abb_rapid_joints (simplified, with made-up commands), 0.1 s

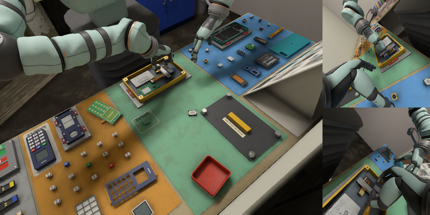R joints 78 41 -89 119 73 -45 24, 327 31 39, 0 0 -100, 0 100 0, 11, tips 14 22 91, 15 56 92, 5 37 62. L joints 57 77 -68 127 96 -45 -4, 376 165 71, 0 0 -100, -26 97 0, 81, tips 13 14 102, 17 -90 104, 3 -93 103. Torso joints 239. Base. Camera 771 -242 500, -53 28 -80, 57 82 -9
T_ROB_R: MoveAbsJ [78.0,40.5,-89.4,118.9,73.3,-45.1,23.5], v10, fine, tool0;
T_ROB_R: g_MoveTo 11.4;
T_ROB_R: Set_thumb [14.2,22.5,90.5];
T_ROB_R: Set_index [14.6,56.3,91.8];
T_ROB_R: Set_middle [5.4,36.6,62.3];
T_ROB_L: MoveAbsJ [57.1,76.6,-68.0,126.7,95.7,-45.4,-4.5], v10, fine, tool0;
T_ROB_L: g_MoveTo 80.6;
T_ROB_L: Set_thumb [12.8,13.5,101.6];
T_ROB_L: Set_index [17.2,-90.0,103.8];
T_ROB_L: Set_middle [3.5,-93.2,103.2];
Set_torso [239.4];
Set_base [0.0,0.0,0.0];

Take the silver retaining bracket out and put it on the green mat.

T_ROB_R: g_MoveTo 11.5;
T_ROB_R: Set_thumb [14.3,22.4,90.6];
T_ROB_R: Set_index [13.8,56.4,91.6];
T_ROB_R: Set_middle [5.3,36.6,61.6];
T_ROB_L: MoveAbsJ [57.1,76.5,-68.0,126.6,95.6,-45.4,-4.5], v10, fine, tool0;
T_ROB_L: Set_thumb [12.8,14.5,101.8];
T_ROB_L: Set_index [17.4,-92.4,102.4];
T_ROB_L: Set_middle [3.4,-92.2,103.2];
